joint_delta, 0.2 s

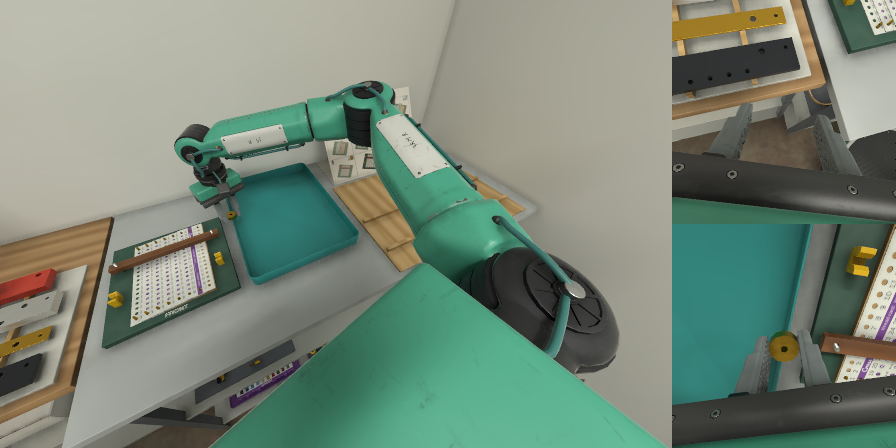R joints 99 25 -105 83 -80 80 -134, 660 -110 900, -1 0 -100, -17 99 0, 27. L joints 64 101 -70 126 -81 45 -13, 467 434 932, 50 -35 -79, -57 -82 0, 60. Torso joints 553. Base. Head -39 46. Camera 117 -49 1345, 53 -44 -73, -63 -77 0

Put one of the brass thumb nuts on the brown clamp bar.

R483428518418498510359490 L500500500501500500500500 B500500500
